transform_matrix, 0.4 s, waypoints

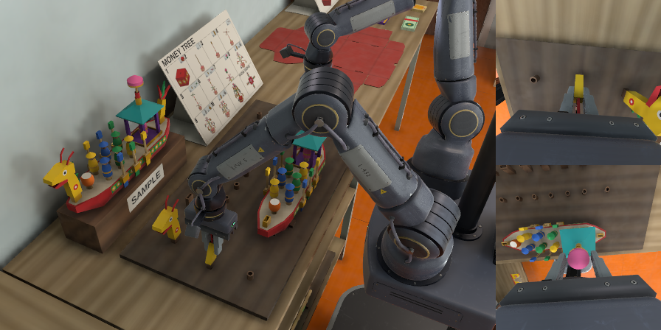R 405 -100 1017, 2 0 -100, 0 -100 0, 48. L 486 300 848, 0 0 -100, 100 0 0, 16. Base. Camera 81 943 1746, 33 -68 -65, -90 -44 0
right matrix: 1.000 -0.001 0.015 0.405 -0.001 -1.000 -0.003 -0.100 0.015 0.003 -1.000 1.017; gripper: 0.048
left matrix: 0.005 1.000 0.000 0.486 1.000 -0.005 -0.003 0.300 -0.003 0.000 -1.000 0.848; gripper: 0.016
base: 0.000 0.000 0.000

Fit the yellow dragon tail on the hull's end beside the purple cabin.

right matrix: 1.000 -0.001 0.016 0.405 -0.001 -1.000 -0.003 -0.105 0.016 0.003 -1.000 1.049
left matrix: 0.005 1.000 0.002 0.486 1.000 -0.005 -0.002 0.301 -0.002 0.002 -1.000 0.859; gripper: 0.013
